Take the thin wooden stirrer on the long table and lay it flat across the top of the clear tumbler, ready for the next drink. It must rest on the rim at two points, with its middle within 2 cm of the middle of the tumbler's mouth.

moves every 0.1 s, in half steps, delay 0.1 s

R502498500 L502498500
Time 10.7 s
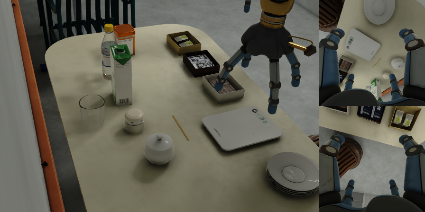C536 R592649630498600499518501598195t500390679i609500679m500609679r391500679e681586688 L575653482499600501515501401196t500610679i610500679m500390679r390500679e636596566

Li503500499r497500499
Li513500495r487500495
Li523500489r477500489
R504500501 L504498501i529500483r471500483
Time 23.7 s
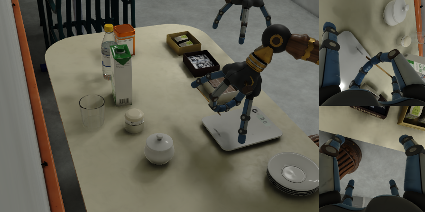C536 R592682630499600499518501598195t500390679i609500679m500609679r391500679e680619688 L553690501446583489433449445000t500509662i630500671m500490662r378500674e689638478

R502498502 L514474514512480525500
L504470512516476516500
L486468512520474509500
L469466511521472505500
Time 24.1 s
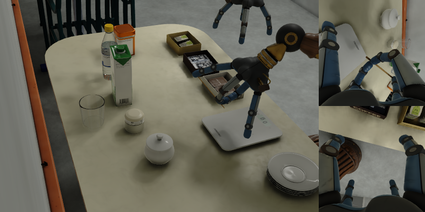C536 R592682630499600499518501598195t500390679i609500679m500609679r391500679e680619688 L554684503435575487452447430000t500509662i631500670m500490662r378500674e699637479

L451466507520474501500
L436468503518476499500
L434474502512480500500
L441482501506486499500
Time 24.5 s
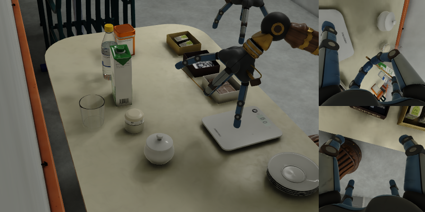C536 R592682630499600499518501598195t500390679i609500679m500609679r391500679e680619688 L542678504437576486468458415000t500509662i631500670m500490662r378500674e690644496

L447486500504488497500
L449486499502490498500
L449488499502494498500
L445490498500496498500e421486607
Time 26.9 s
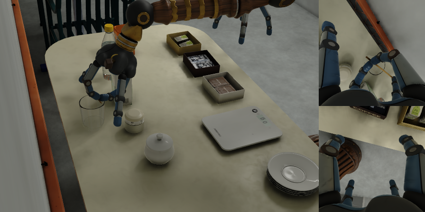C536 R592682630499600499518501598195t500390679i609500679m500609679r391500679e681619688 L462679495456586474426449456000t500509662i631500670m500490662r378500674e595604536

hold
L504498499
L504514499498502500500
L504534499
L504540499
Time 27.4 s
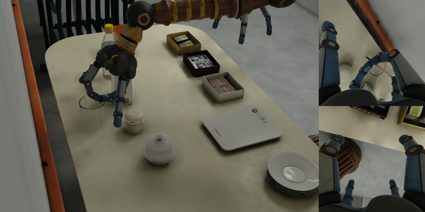C536 R592682630499600499518501598195t500390679i609500679m500609679r391500679e681619688 L462681495456586474426448457000t500509662i631500670m500490662r378500674e595604535

L504532499500500502500
L504522499m499505496
L506514501
L504506501
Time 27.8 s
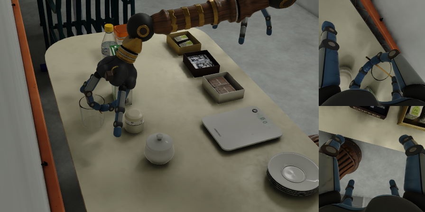C536 R592682630499600499518501598195t500390679i609500679m500609679r391500679e681619688 L462689494455586474426448457000t500509662i631500670m500490662r378500674e594603532

L506502501
Lt500498499m500502499
hold
hold
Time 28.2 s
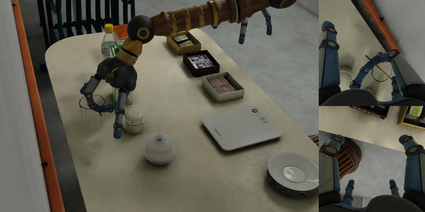C536 R592682630499600499518501598195t500390679i609500679m500609679r391500679e681619688 L462690494455585474426448457000t500508662i631500670m499493660r378500674e594603531

Lt500499500i501500500m500501500
Lt500501500m500499500r500500501
Lr500500501
Lt500502500i499500501m500497500r501500500
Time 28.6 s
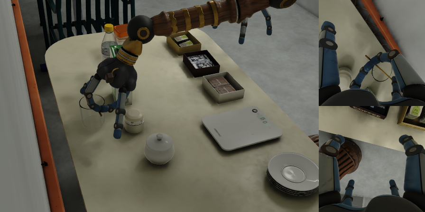C536 R592682630499600499518501598195t500390679i609500679m500609679r391500679e681619688 L462690494455585474426448457000t500508662i630500670m500493660r378500674e594603531

Lt500503500i498500502m500497500r498500499
Lt500505500i501500500m500495500r499500499
Lt500506500i508500494m500494501r488500492
Lt500504501i512500491m500494502r487500491
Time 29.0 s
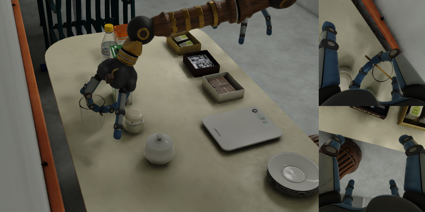C536 R592682630499600499518501598195t500390679i609500679m500609679r391500679e681619688 L462691494455585474426448457004t500512662i630500670m500489660r376500674e594603531

Lt500503501i510500492r485500489
Li509500493r487500491
L504488501i505500496r491500493
L504480501t500502500i505500496m500497501
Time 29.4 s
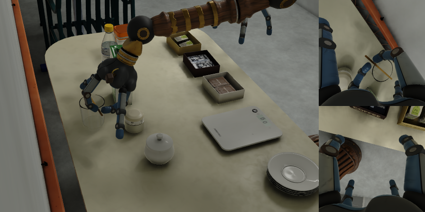C536 R592682630499600499518501598195t500390679i609500679m500609679r391500679e681619688 L462691494455585474426448457014t500517663i640500663m499484662r360500662e594603531

L506464501t500507500i503500497m500492501r497500498
L510448501t500502500m501498501
L517432504505502503500t500505500i502500498m501494500e515514530
L525422502511502504500t500509500m500491500e524522527
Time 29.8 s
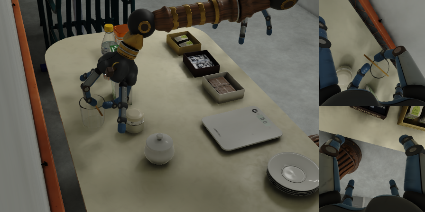C536 R592682630499600499518501598195t500390679i609500679m500609679r391500679e681619688 L463684494455585474426448457024t500522663i645500659m500479663r354500658e596606534

L536418501513504508500t500513502m500485503e537540507
L549420501516504510500t500514508m500483511r498500498e548554485
L555424504515506508500t500514514m500488512e550552472
L555430506515506508500t500509512m500490512e544544467
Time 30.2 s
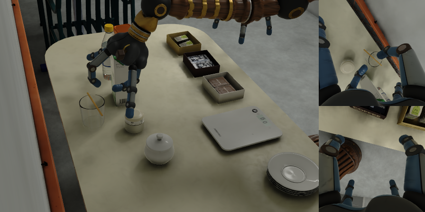C536 R592682630499600499518501598195t500390679i609500679m500609679r391500679e681619688 L470666495449584483428448454051t500535666i646500658m500465667r356500659e606616537

L544442508513504506500e532530467
L529458506509502503500m500497503e516516471
L517476504e503504479
L506490501
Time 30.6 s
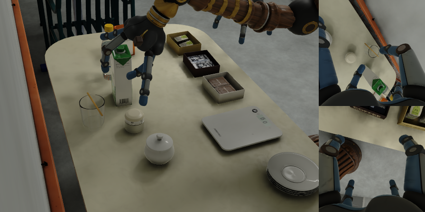C536 R592682630499600499518501598195t500390679i609500679m500609679r391500679e681619688 L479654497445583491430448452070t500544678i646500658m500454679r356500660e614624531

Lt500502501
hold
L504496501
hold
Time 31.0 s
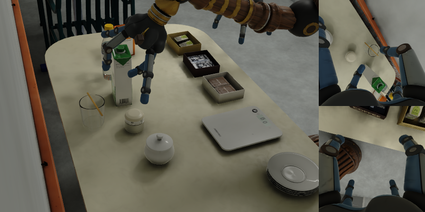C536 R592682630499600499518501598195t500390679i609500679m500609679r391500679e681619688 L479653497445583492429449451072t500545679i646500658m500454679r356500660e615624530

hold
L504496501
hold
hold
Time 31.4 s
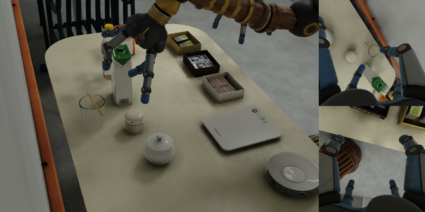C536 R592682630499600499518501598195t500390679i609500679m500609679r391500679e681619688 L480653497445583492429449451072t500546679i646500658m500454679r356500660e615625530

hold
hold
hold
hold
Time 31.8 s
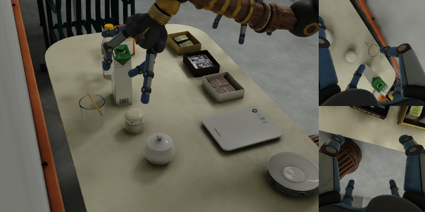C536 R592682630499600499518501598195t500390679i609500679m500609679r391500679e681619688 L480653497445583492429449451072t500546679i646500658m500454679r356500660e615625530

done
